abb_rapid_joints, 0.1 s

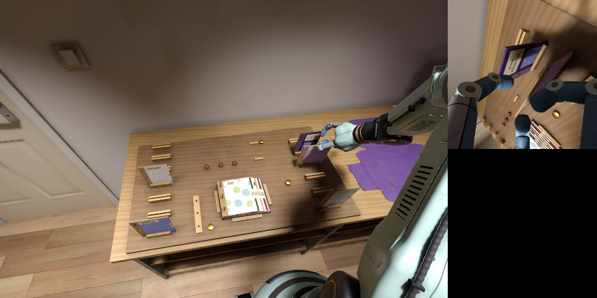R joints 40 35 111 -105 -36 -100, 498 -249 166, 57 22 -79, -82 15 -55, 24, tips 0 -22 145, 17 9 108, -17 10 109. Torso joints 319. Base. Head -9 52. Camera 43 199 765, 61 -9 -78, -15 -99 0
MoveAbsJ [40.1,34.6,110.6,-105.0,-36.1,-99.8], vmax, fine, tool0;
g_MoveTo 24.1;
Set_thumb [0.0,-21.7,145.3];
Set_index [16.8,9.3,108.4];
Set_middle [-16.5,9.9,108.7];
Set_torso [319.1];
Set_base [0.0,0.0,0.0];
Set_head [-8.5,51.6];

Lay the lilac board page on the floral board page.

MoveAbsJ [39.7,37.0,110.2,-102.0,-35.5,-103.1], vmax, fine, tool0;
g_MoveTo 21.7;
Set_thumb [0.0,-17.7,142.3];
Set_index [16.8,9.5,108.8];
Set_middle [-16.4,9.2,108.2];
Set_base [0.1,0.0,0.0];
